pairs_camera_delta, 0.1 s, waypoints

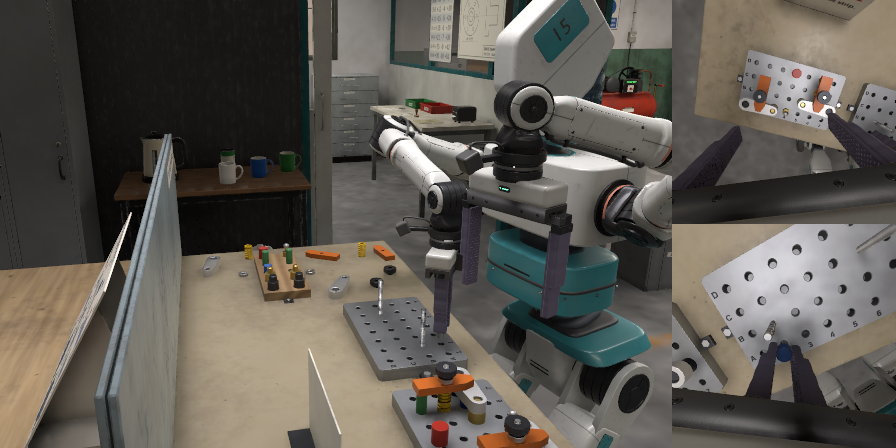R 210 198 1213, 0 95 30, 38 -28 88, 21. L 242 94 860, 0 95 30, -59 -24 77, 128. Base. Camera 1476, 0 -95 -30

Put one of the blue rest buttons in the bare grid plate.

R: position x=+2 y=+10 z=+4 rotation rx=-0.1 ry=-0.1 rz=+0.0 grip=-20 | L: position x=+0 y=+0 z=+1 | base forward=+0 left=+0 turn_left=+0.0
